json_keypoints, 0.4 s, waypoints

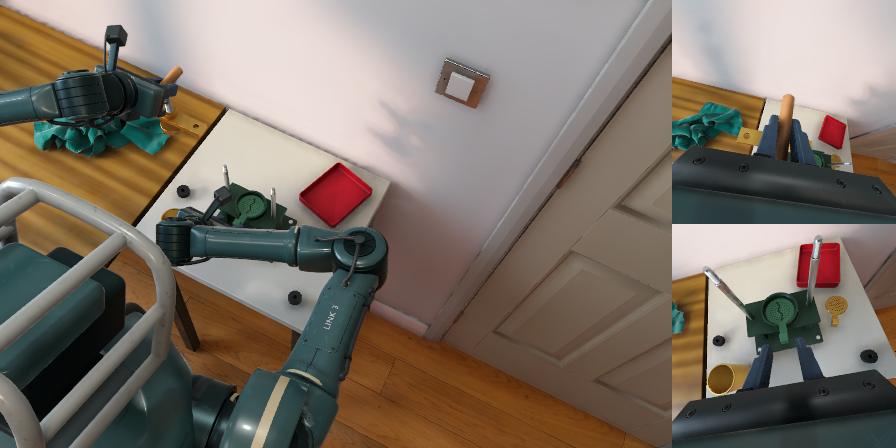R 445 17 137, 63 -11 -77, -15 -99 1, 33. L 552 162 362, 77 -11 -63, -14 -99 1, 17. Base. Camera -45 -272 1138, 49 8 -87, 30 -95 9
{"right": {"points": [369.8, 30.1, 229.0, 449.5, 43.4, 136.4, 441.4, -9.1, 137.1]}, "left": {"points": [459.6, 175.7, 437.7, 549.0, 143.9, 362.0, 554.1, 180.4, 361.7]}, "base": [0.0, 0.0, 0.000]}

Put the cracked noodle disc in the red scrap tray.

{"right": {"points": [391.7, 25.0, 202.2, 471.3, 39.0, 109.6, 463.7, -13.6, 110.4]}, "left": {"points": [459.0, 175.7, 438.6, 549.6, 151.4, 363.0, 552.6, 172.7, 362.8]}, "base": [0.0, -0.2, 0.000]}
